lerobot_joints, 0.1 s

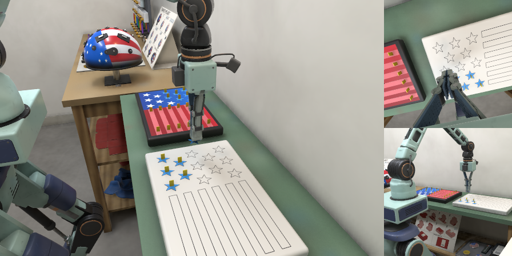R joints 6 29 -13 104 9 48 -24, 490 -137 106, 0 1 -100, 1 -100 -1, 0. Torso joints 342. Base. Camera 331 -677 442, 23 84 -50, 96 -27 -1
{"j1.pos": 6.4, "j2.pos": 29.0, "j3.pos": -13.1, "j4.pos": 104.2, "j5.pos": 8.8, "j6.pos": 48.2, "j7.pos": -24.2, "grip.pos": 0, "t1.pos": 342.4, "forward.pos": 0.0, "left.pos": 0.0, "turn_left.pos": 0.0}

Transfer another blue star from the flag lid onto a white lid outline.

{"j1.pos": 12.2, "j2.pos": 31.6, "j3.pos": -13.3, "j4.pos": 101.1, "j5.pos": 9.2, "j6.pos": 48.5, "j7.pos": -30.0, "grip.pos": 0, "t1.pos": 342.4, "forward.pos": 0.0, "left.pos": 0.0, "turn_left.pos": 0.0}
